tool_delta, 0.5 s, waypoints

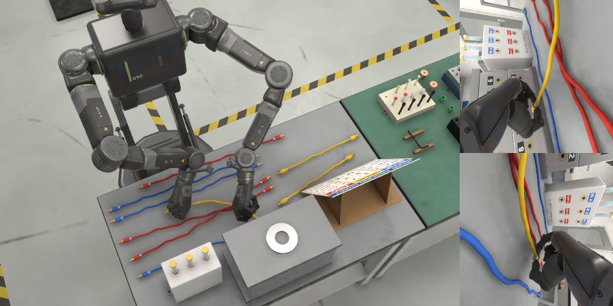R -225 1725 720, -65 73 -23, 32 -1 -95, 2, tips 17 34 106, 22 59 108, 6 44 66, -10 40 58, -21 40 53. L 71 1701 687, 54 71 -45, 64 0 76, 4, tips 18 -33 106, 18 -59 108, 6 -45 63, -10 -43 56, -22 -42 51. Base. Camera 1745, -1 87 49, 100 1 0

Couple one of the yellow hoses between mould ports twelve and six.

R484523470471519473498t503512494i499487492m500501497r500501499l500501499 L493483479508500508496t500495498i501506497m500501501r500501500l501501501 B500500500
